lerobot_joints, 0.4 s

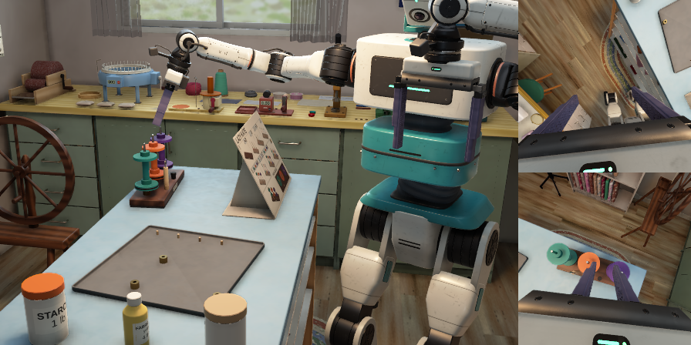R joints 109 121 -88 84 -106 86 11, 193 -785 972, 24 -29 -93, -77 -64 0, 40. L joints 122 39 -96 103 -62 98 -116, 410 161 1101, 0 0 -100, 0 -100 0, 128. Torso joints 349. Base. Camera 1489 536 1419, -77 -55 -32, -59 81 1
{"right_j1.pos": 109.4, "right_j2.pos": 120.6, "right_j3.pos": -88.3, "right_j4.pos": 84.3, "right_j5.pos": -106.3, "right_j6.pos": 85.6, "right_j7.pos": 11.2, "right_grip.pos": 31, "left_j1.pos": 122.2, "left_j2.pos": 38.8, "left_j3.pos": -96.2, "left_j4.pos": 102.6, "left_j5.pos": -62.5, "left_j6.pos": 98.3, "left_j7.pos": -115.5, "left_grip.pos": 100, "t1.pos": 348.8, "forward.pos": 0.0, "left.pos": 0.0, "turn_left.pos": 0.0}

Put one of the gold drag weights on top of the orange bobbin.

{"right_j1.pos": 109.6, "right_j2.pos": 116.0, "right_j3.pos": -92.4, "right_j4.pos": 95.3, "right_j5.pos": -105.5, "right_j6.pos": 85.3, "right_j7.pos": 21.5, "right_grip.pos": 31, "left_j1.pos": 122.1, "left_j2.pos": 38.9, "left_j3.pos": -96.2, "left_j4.pos": 102.6, "left_j5.pos": -62.5, "left_j6.pos": 98.3, "left_j7.pos": -115.5, "left_grip.pos": 100, "t1.pos": 349.1, "forward.pos": 0.1, "left.pos": 0.1, "turn_left.pos": 0.0}
